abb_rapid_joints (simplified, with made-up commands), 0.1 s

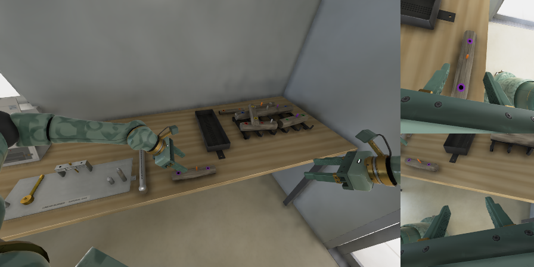R joints 105 64 -114 107 -77 38 -43, 521 -217 193, 34 61 -71, 87 -49 0, 66. L joints 90 66 -109 115 -105 37 -23, 463 217 107, 31 -52 -80, -86 -51 0, 64. Torso joints 333. Base. Head 20 41. Camera 147 29 577, 71 25 -66, 34 -94 0
T_ROB_R: MoveAbsJ [105.4,63.7,-113.7,107.0,-77.4,37.7,-43.1], v10, fine, tool0;
T_ROB_R: g_MoveTo 66.4;
T_ROB_L: MoveAbsJ [90.0,66.3,-108.7,115.1,-105.0,37.1,-23.1], v10, fine, tool0;
T_ROB_L: g_MoveTo 64.2;
Set_torso [333.3];
Set_base [0.0,0.0,0.0];
Set_head [19.7,41.4];

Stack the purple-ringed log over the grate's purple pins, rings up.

T_ROB_R: MoveAbsJ [105.4,63.7,-113.7,107.0,-77.3,37.7,-43.2], v10, fine, tool0;
T_ROB_L: MoveAbsJ [88.8,65.8,-108.9,114.3,-105.7,35.8,-22.5], v100, fine, tool0;
Set_head [19.6,41.4];
